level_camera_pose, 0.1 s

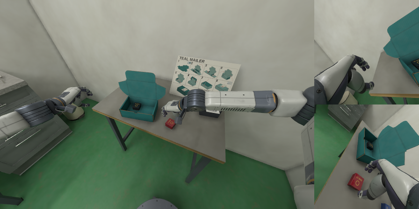R 81 462 385, 11 99 13, -79 0 61, 68, tips 15 5 124, 23 88 126, 6 88 125, -10 40 66, -21 39 60. L -374 368 433, 12 82 55, 0 56 -83, 43, tips 15 -18 125, 24 -76 126, 6 -76 126, -10 -40 67, -22 -39 59. Base. Head 0 43. Camera 1341, 0 68 73, 100 0 0
R520615346511599513421500561068t500500500i500500500m500500500r500500500l500500500 L407592358512582555500556417043t500500500i500500500m500500500r500500500l500500500 B500500500 E500500

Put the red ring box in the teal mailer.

R520616346511598513421500561068l500500499 L406592358512582555500556417043m500499501
